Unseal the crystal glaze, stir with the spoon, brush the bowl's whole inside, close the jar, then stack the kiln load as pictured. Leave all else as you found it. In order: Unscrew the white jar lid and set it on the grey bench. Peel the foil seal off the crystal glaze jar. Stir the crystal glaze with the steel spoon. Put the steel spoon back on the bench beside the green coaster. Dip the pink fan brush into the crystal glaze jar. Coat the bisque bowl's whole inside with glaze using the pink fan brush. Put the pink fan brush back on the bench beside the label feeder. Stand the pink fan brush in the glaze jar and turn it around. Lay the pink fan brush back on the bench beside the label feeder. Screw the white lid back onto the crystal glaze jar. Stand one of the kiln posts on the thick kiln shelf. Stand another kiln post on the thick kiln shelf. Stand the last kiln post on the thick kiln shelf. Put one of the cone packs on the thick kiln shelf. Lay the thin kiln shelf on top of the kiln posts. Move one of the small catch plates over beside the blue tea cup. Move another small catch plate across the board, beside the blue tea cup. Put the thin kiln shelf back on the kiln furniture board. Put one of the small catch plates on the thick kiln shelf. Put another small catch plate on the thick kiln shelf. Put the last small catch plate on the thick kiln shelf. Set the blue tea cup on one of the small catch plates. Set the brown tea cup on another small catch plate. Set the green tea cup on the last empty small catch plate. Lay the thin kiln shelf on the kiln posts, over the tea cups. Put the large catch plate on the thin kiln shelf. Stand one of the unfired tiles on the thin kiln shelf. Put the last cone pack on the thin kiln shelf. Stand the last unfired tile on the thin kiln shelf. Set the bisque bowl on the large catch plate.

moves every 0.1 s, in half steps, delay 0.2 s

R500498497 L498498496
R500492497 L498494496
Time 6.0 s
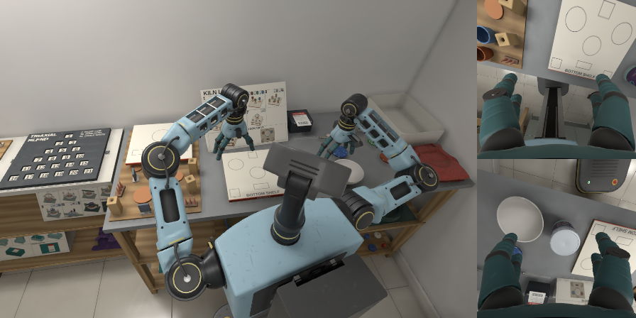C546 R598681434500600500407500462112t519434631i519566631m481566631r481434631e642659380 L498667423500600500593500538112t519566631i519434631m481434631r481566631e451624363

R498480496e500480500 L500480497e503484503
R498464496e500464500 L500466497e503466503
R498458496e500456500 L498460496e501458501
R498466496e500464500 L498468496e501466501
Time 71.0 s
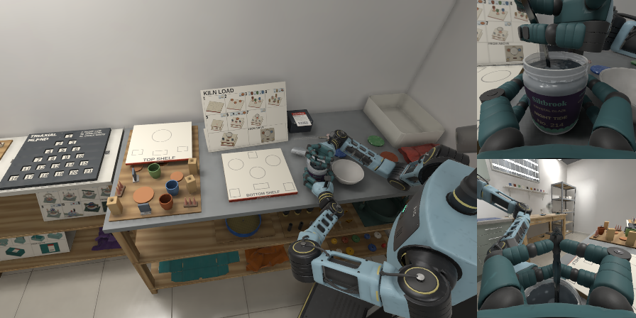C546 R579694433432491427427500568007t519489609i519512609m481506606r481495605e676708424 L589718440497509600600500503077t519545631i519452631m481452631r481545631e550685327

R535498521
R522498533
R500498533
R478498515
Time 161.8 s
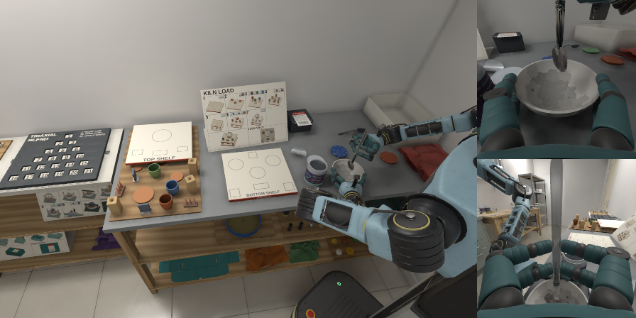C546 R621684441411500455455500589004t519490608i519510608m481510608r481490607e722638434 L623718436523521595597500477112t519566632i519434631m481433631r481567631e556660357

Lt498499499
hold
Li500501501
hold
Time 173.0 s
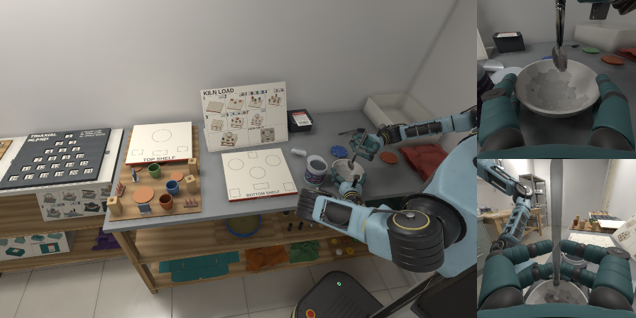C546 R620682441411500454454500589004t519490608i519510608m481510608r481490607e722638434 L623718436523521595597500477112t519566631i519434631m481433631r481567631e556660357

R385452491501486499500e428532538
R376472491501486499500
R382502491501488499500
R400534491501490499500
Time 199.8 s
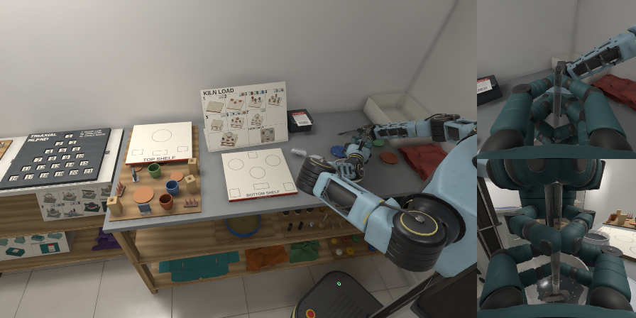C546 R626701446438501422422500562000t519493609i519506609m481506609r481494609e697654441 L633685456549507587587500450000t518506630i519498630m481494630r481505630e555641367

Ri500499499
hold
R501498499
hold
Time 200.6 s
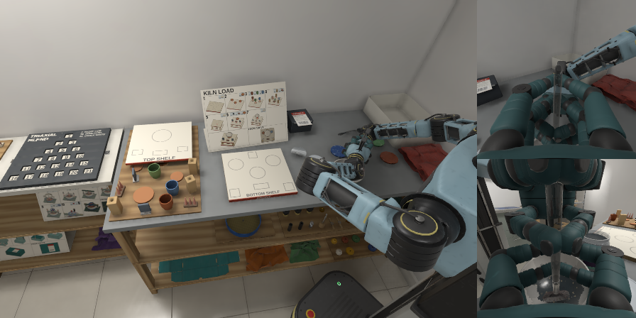C546 R626701446438501421421500562000t519493608i519506608m481506608r481493609e697654441 L633685456549507587587500450000t518506630i519497630m481494630r481505630e555641367

hold
hold
hold
hold
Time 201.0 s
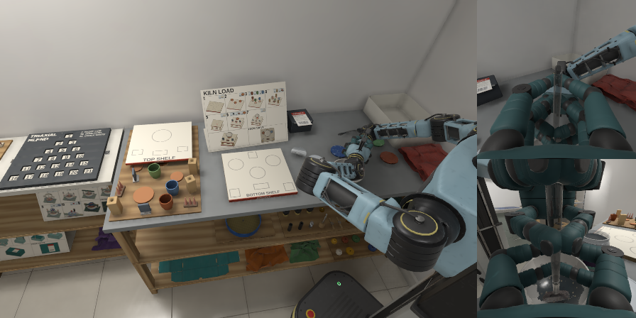C546 R626701446438501421421500562000t519493608i519506608m481506608r481493609e697654441 L633685456549507587587500450000t518506630i519497630m481494630r481505630e555641367

R499498499492510506500t500499500i500500499m500501500r500499499
R496498499482522511500t500493500i500507500m500508500r500492500
R494498500477530514500t500488501i500514501m500515501r500485501
R494496500478532513500t500486501i500515501m500516501r500485501
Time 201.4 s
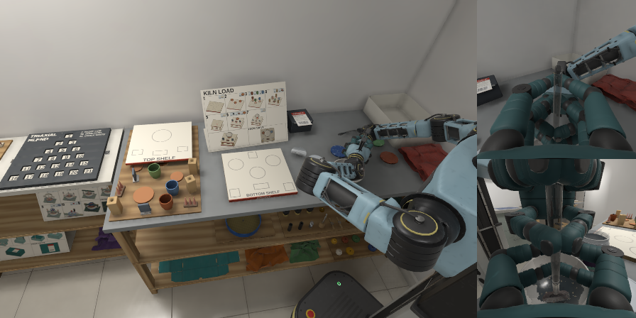C546 R626701446435497424424501565000t519492609i519506608m481507608r481493609e698655440 L633685456549507587587500450000t518506630i519497630m481494630r481505630e555641367

R494496500484536509500t500491500m500511500r500490500
R496498502486538504500m500505500
R496498504490542499500i500502500m500501500
R497500506494542495500
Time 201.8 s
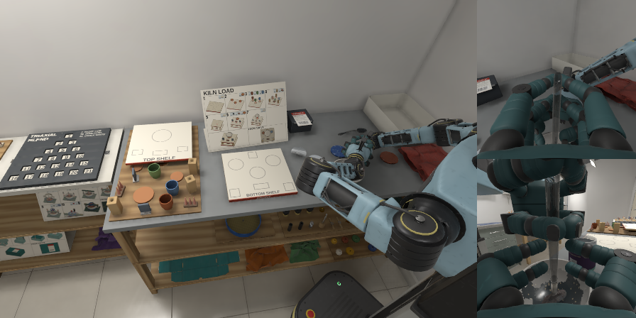C546 R624700447420483442441505580027t519478609i519521609m481522609r481478609e704657436 L633685456549507587587500450000t518506630i519497630m481494630r481505630e555641367

R497500506495542493500r500501500
R497500506495542493500m500499500
R499500507495542493500t500501500
R500500506497542495500i500499500m500499500r500501500
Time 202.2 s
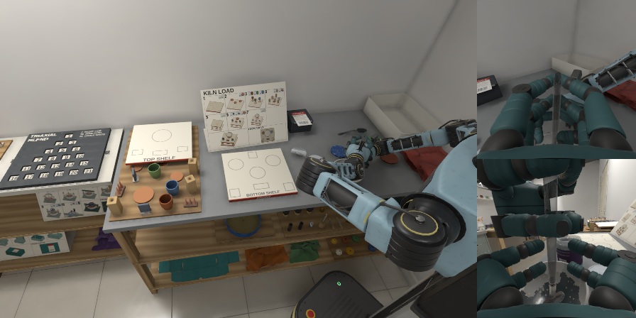C546 R623700449409484463461510592028t519478609i519522609m481522609r481478609e714654433 L633685456549507587587500450000t518506631i519497631m481494630r481505630e555641367

R503500505497542495500
R503500505495542493500
R503500505494542495500
R503500505494542495500
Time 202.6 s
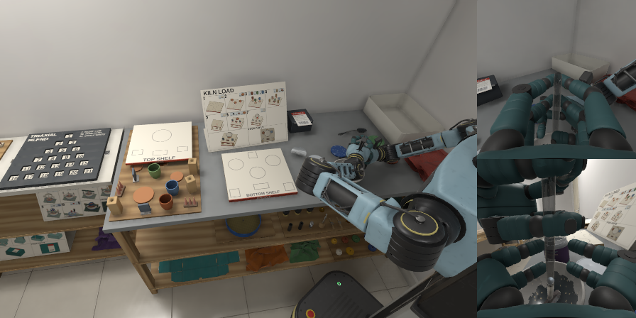C546 R623701452401487492490514599026t519479609i519521609m481521609r481479609e721650430 L633685456549507587587500450000t518506631i519497631m481494630r481505630e555641367

R504500504495542493500
R506500503495538493500
R504500501497526495500
R501500499
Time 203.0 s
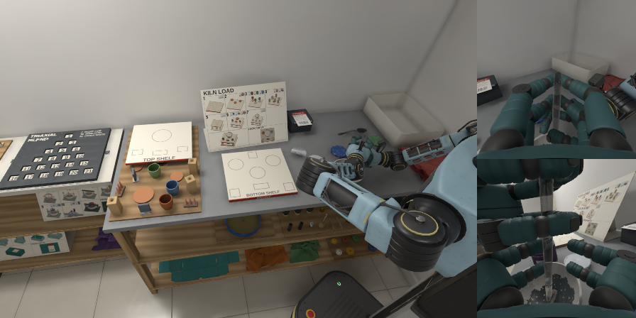C546 R624701454402491515513517598026t519479609i519521609m481521609r481479609e725648427 L633685456549507587587500450000t518506630i519497631m481494630r481505630e555641367

R500500497500504500500
hold
hold
R502500491499500501500
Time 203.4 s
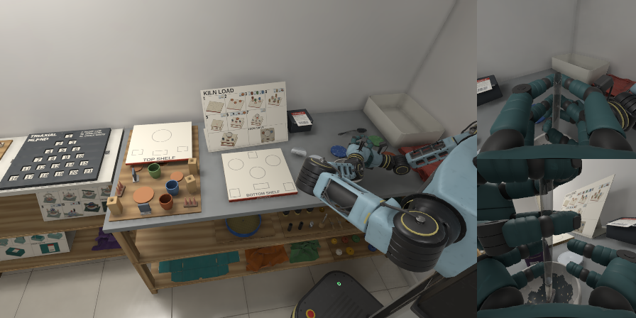C546 R624701454403493523522517596026t519479609i519521609m481521609r481479609e726648426 L633685456549507587587500450000t518506630i519497630m481494630r481505630e555641367

R505504486497500503500
R508506483496500504500
R508506483495500503500
hold
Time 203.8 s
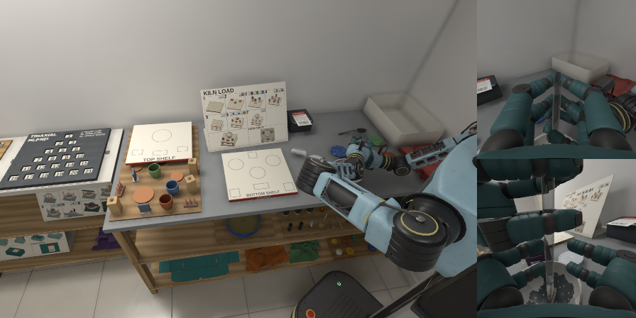C546 R625702452403491524522519596026t519479609i519521609m481521609r481479609e726648426 L633685456549507587587500450000t518506630i519497631m481494630r481505630e555641367

R501500493499500501500
hold
hold
R500498494t500505500i500495500m500495500r500505500
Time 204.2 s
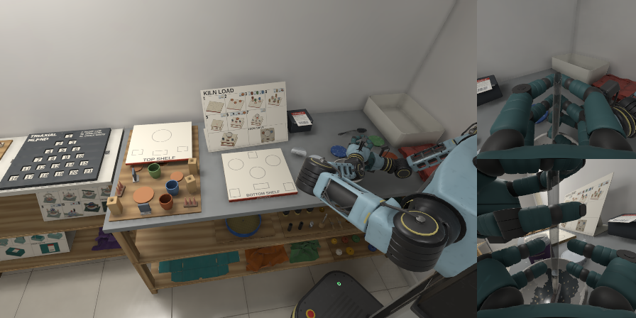C546 R626703451403491524521521595026t519479609i519521609m481521609r481479609e726649425 L633685456549507587587500450000t518506630i519497631m481494630r481505630e555641367

hold
Rt500505500i500495500m500495500r500505500
Rt500505500i500495500m500495500r500505500
Rt500505500i500495500m500495500r500505500
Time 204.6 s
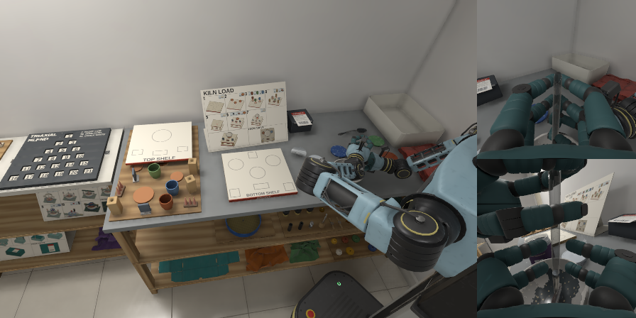C546 R626703451403491524521521595018t519483609i519517609m481518609r481483609e726649425 L633685456549507587587500450000t518506630i519497631m481494630r481505630e555641367

Rt500505500i500495500m500495500r500505500
Rt500505500i500495500m500495500r500505500
Rt500499500i500495500m500495500r500505500
Rt500501499i500498498m500498499r500502499
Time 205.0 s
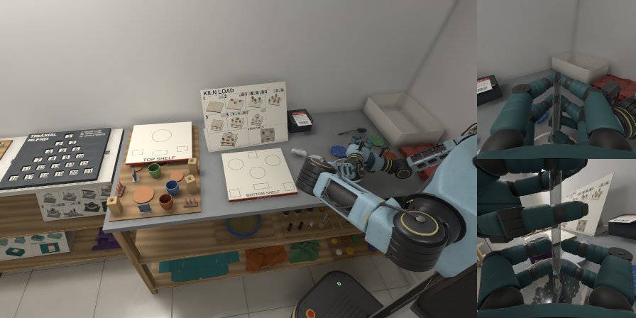C546 R626703451403491524521521595008t519488609i519512609m481512609r481488609e726649425 L633685456549507587587500451000t518506630i519497630m481494630r481505630e555641367

Rt500504497i500494495m500495496r500505496
Rt500507495i500491492m500491492r500509492
Rt500507495i500490492m500490492r500510492
Rm500491493
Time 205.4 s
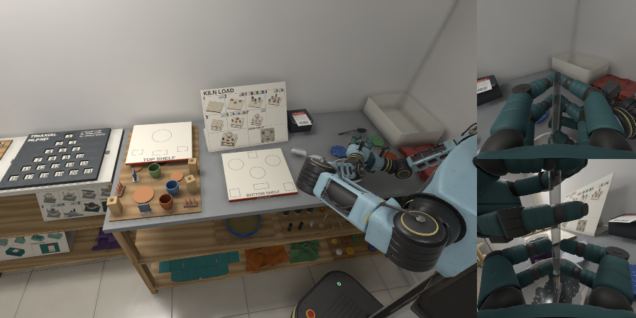C546 R626703451403491524521521595006t519489609i519511609m481511609r481489609e726649425 L633685456549507587587500450000t518507631i519496631m481494630r481505630e555641367

hold
hold
Lt500495498i500510495m500510496r500490496
L500498500t500521505i500482505m500482505r500518505
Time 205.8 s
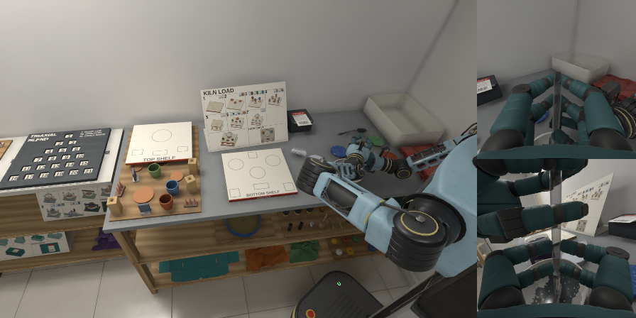C546 R626703451403491524521521595005t519490608i519510608m481510608r481490608e726649425 L633685456549507587587500450000t518507631i519496631m481494630r481505630e555641367

Lt500544505i500452504m500450504r500551504
Lt500555500i500444502m500441500r500560500
Lt500541496i500450496m500452496
Lt500523494
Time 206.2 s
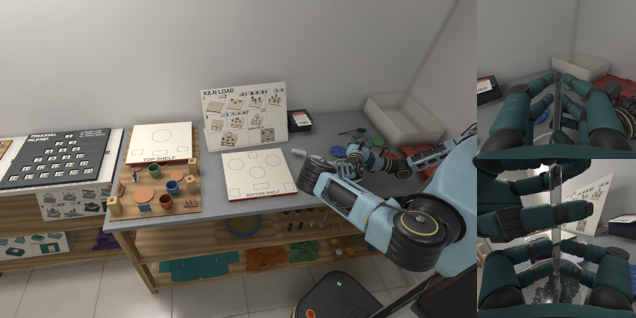C546 R626703451403491524521521595004t519490608i519510608m481510608r481490608e726649425 L633685457549507587587500450066t518544636i519462637m481459636r481541637e555641367

Lt500509497
hold
Lt501500500i500499500m500499500
L498498493t500499500
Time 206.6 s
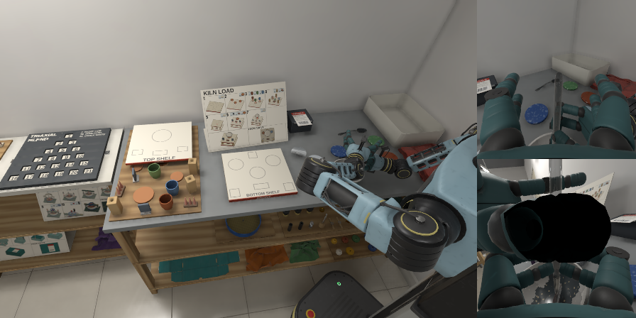C546 R626703451403491524521521595004t519490608i519510608m481510608r481490608e726649425 L633685457549507587587500450112t518566631i519435631m481434631r481565631e555641367

L487498472
L473496452
L465494437
L462492434i500500499
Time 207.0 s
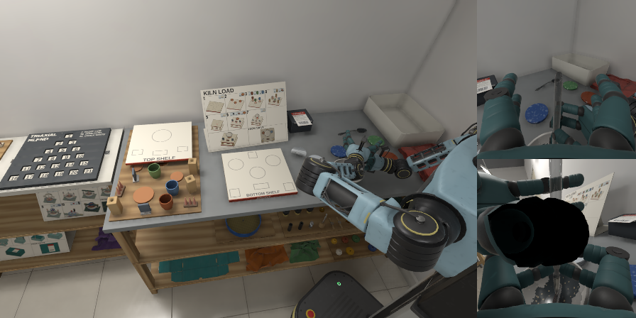C546 R626703451403491524521521595004t519490608i519510608m481510608r481490608e726649425 L632685454549507587587500451112t518566631i519434632m481433631r481566631e552640366

L464492433
L464496433
L468504431499496501500
R500496497 L474516431496488502500
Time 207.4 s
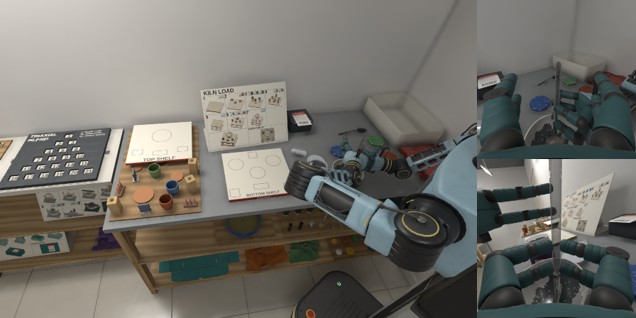C546 R626703451403491524521521595004t519490608i519510608m481510608r481490608e726649425 L624684441549508587587500451112t518566631i519435631m481434631r481566631e543638360

R500486497 L482534433492480503500
R500474497 L491550438489472506500
R498466493501498499500 L497562444486468506500
R495462490505492497500 L500564452486468506500
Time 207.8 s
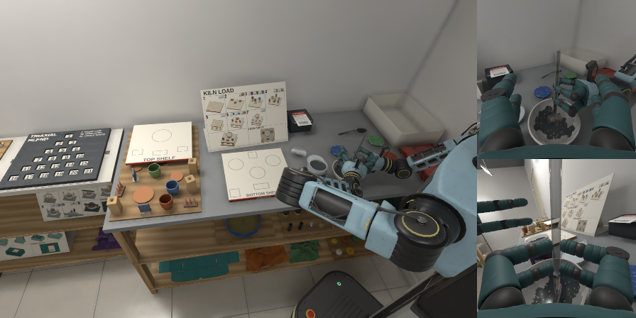C546 R626701451403491524522521595004t519490608i519510608m481510608r481490608e726647426 L620689430539513591592499461112t518566631i519434631m481434631r481566631e539641355

R491464484510484495500 L503562476489476503500
R486466480517478493500 L506558500493484502500
R484468475519472490500 L508554521496492502500e536528514
R483470474521470489500 L509546526
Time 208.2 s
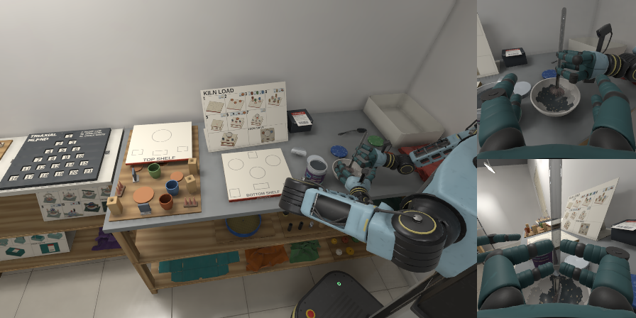C546 R625695449402492518516517597004t519490608i519510608m481510608r481490608e728641427 L620700424525519595597500475112t518566631i519434631m481434631r481566631e544650355

R484470473519470490500 L505530521
R484472473519472490500
R489480479514480494500
hold
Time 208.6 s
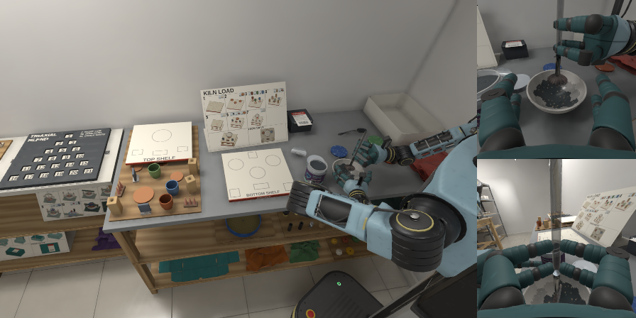C546 R622690444400498499499504600004t519490608i519510608m481510608r481490608e728636429 L621707429522521595597500477112t518566631i519434631m481434631r481566631e549653357

hold
hold
L504512514
L507526531
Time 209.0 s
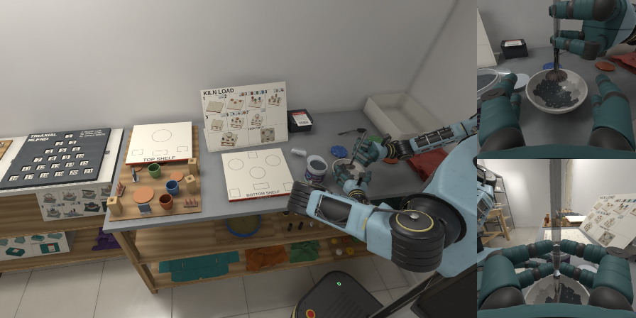C546 R621688442400500493493500600004t519490608i519510608m481510608r481490608e728635429 L621707429522521595597500477112t518566631i519434631m481434631r481566631e549653357

R500498497 L509536535
Rt500505497 L509536529
L505532518r500499500
L502528507m500501500
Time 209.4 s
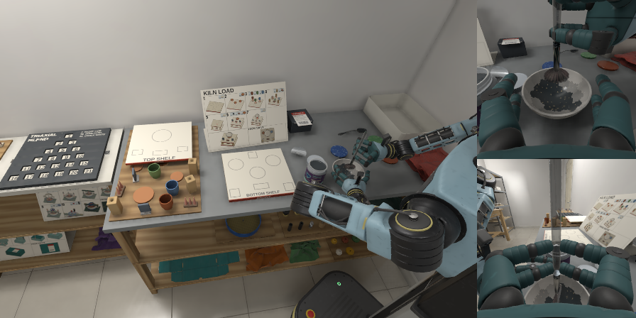C546 R621688443400500493493500600004t519490608i519510608m481510608r481490608e728635429 L623712434522521595597500477112t518566631i519434631m481433631r481567631e554656359

L500524500
L500522497
L500514497
hold
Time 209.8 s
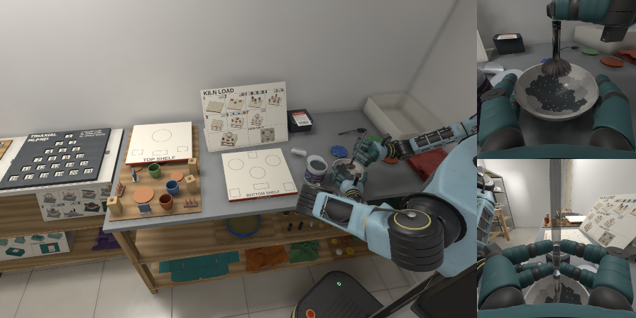C546 R621688442400500493493500600005t519490608i519510608m481510608r481490608e728635429 L623718436522521595597500477112t518566631i519434631m481434631r481566631e557659358

hold
Li500500501
hold
R499496499 Lt499501500
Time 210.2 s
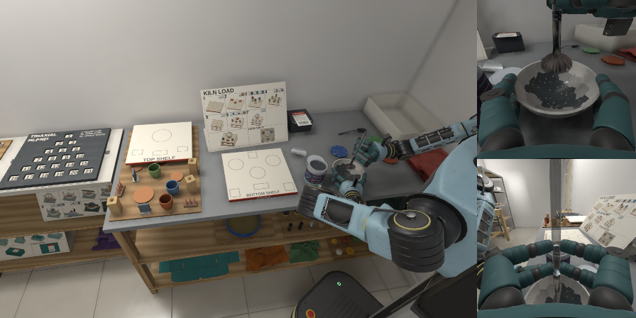C546 R621688442400500493493500600005t519490608i519510608m481510608r481490608e728635429 L623718436522521595597500477112t519566631i519434631m481434631r481566631e557659358

R499478499
R494456497500498500500
R471434496500492500500
R442424493500484500500
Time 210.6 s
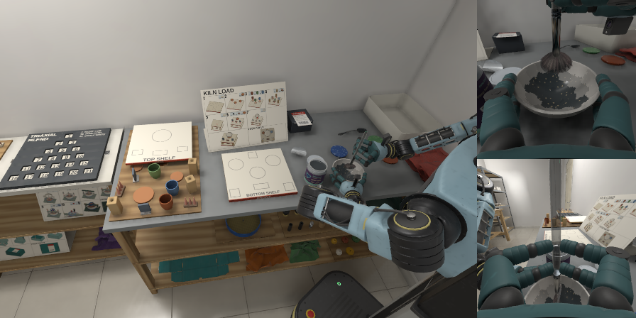C546 R620685442400500493493500600005t519490608i519510608m481510608r481490608e728633430 L623718436522520595597500477112t519566631i519434631m481434631r481566631e557659358

R412434491500476500500
R392450489500472503500
R379472491500472503500
R376492491500474500500 Li500501500
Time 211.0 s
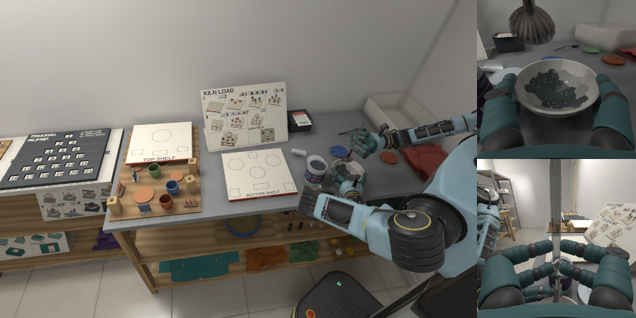C546 R609674441402500482482500598005t519490608i519510608m481510608r481490608e724637432 L623718436522520595597500477112t519566631i519434631m481434631r481566631e557659358

R395524492500478500500
R420554490501484499500
R454572491 Lt498500500
R480576493
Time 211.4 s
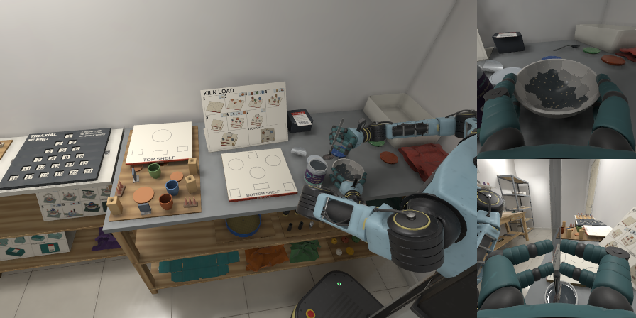C546 R589675440406498467467500594005t519490608i519510608m481510608r481490608e708651438 L623718436522521595597500477112t519566631i519434631m481434631r481566631e557659358

R496560496
R500544497
R500530497
R500522497500500500500
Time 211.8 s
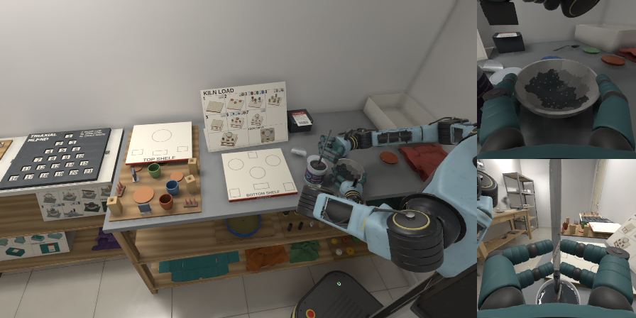C546 R585688439407499464464500593005t519490608i519510608m481510608r481490608e702657437 L623718436522521595597500477112t518566631i519434631m481434631r481566631e557659358

R500494497
R500464497
R500444497
R500442497
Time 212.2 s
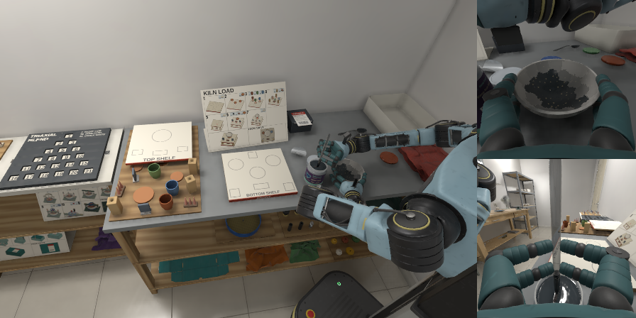C546 R585689439407498464464500593005t519490608i519510608m481510608r481490608e703657437 L623718436522520595597500477112t518566631i519434631m481434631r481566631e557659358

R500450500
R500458500
R499462499500500500500 Lt499500500
R500466497
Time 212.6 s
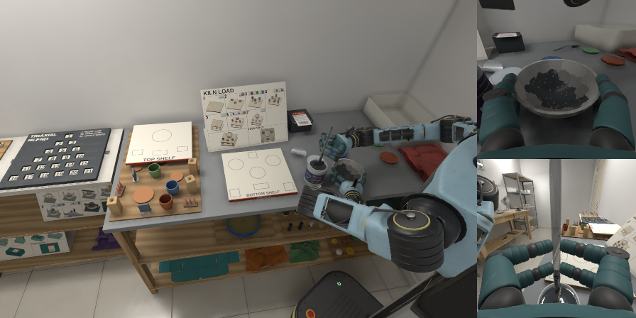C546 R585679439406499465465500594005t519490608i519510608m481510608r481490608e705652438 L623718436522520595597500477112t518566631i519434631m481434631r481566631e557659358

R500476497
hold
hold
hold
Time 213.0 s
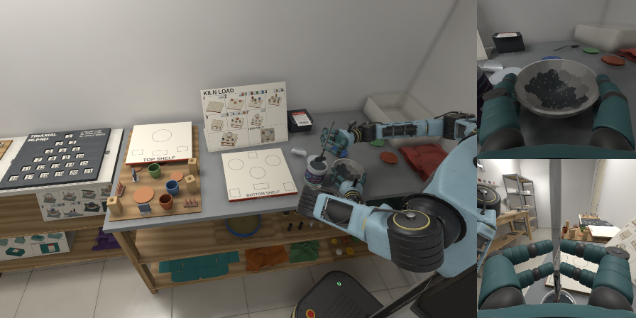C546 R585674439406499465465500594005t519490608i519510608m481510608r481490608e706650439 L623718436522520595597500477112t518566631i519434631m481434631r481566631e557659358

R540490501500508500500
R580484504500518500500
R608490505500526500500
R613504502501528501500
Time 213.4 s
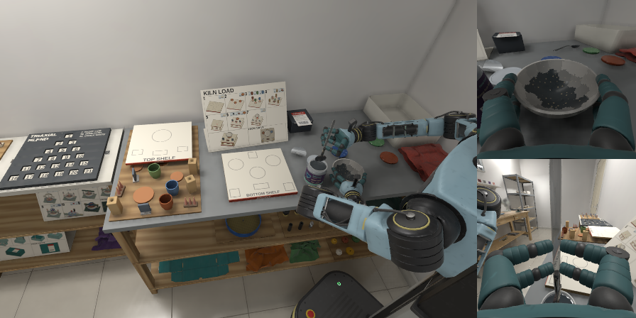C546 R588673440405499468468500595005t519490608i519510608m481510608r481490608e713647437 L623718436522520595597500477112t518566631i519434631m481434631r481566631e557659358

R609522504501530501500 Li500500499
R604538504500530503500
R590560505499530501500 Li500501500
R571572505500526500500 Li500500501
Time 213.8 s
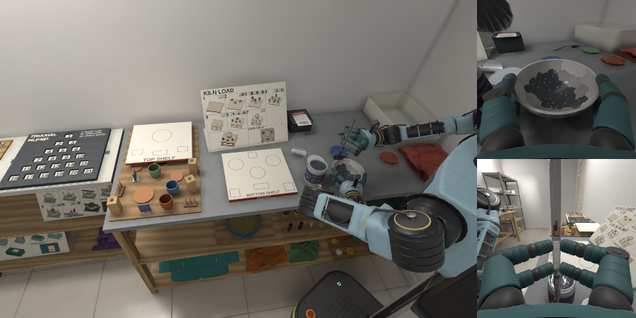C546 R609674441401499485485500599005t519490608i519510608m481510608r481490608e727635430 L623718436522520595597500477112t518566631i519434631m481434631r481566631e557659358

R544556502500518500500
Rt500505498m500491492
R505508497
R500502497 Lt499501499i500501500
